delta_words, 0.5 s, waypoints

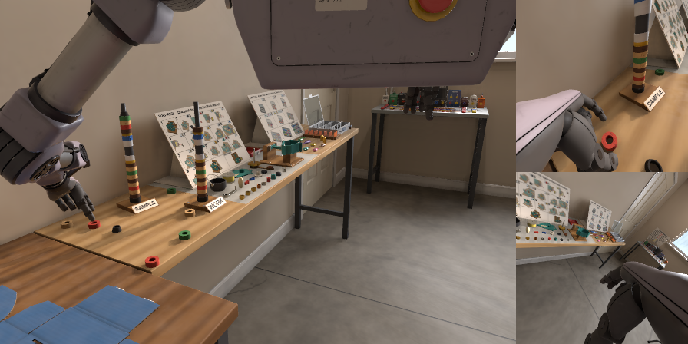R 409 140 934, 0 100 0, 0 0 100, 96, tips 15 -12 123, 26 105 124, 5 106 125, -16 106 122, -40 102 103. L -475 398 929, 34 93 15, 50 -5 -86, 35, tips 15 -12 124, 24 -81 126, 5 -44 74, -11 -40 66, -27 -38 59. Base. Camera 445, -1 30 95, 100 2 0

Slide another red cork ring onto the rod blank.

R right 0 L left 1 down 8 away 1 tipaway 0 close 3t500496500i500503500m500500500r500500500l500500499 B500500500
